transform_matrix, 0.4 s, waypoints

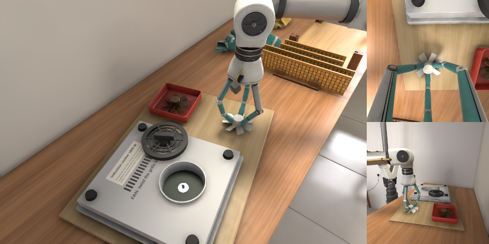R 576 -239 38, 0 0 -100, 99 -14 0, 23, tips 0 -17 198, 16 10 199, -16 9 199. Camera 290 193 553, 54 -44 -72, -67 -74 -6
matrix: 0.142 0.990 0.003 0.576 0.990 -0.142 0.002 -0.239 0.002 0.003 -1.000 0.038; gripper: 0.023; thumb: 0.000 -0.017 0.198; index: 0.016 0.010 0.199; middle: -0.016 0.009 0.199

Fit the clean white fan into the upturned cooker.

matrix: 0.098 0.979 0.181 0.572 0.995 -0.099 -0.005 -0.218 0.013 0.180 -0.983 0.113; gripper: 0.009; thumb: 0.000 0.002 0.192; index: -0.010 -0.006 0.188; middle: 0.010 -0.005 0.188
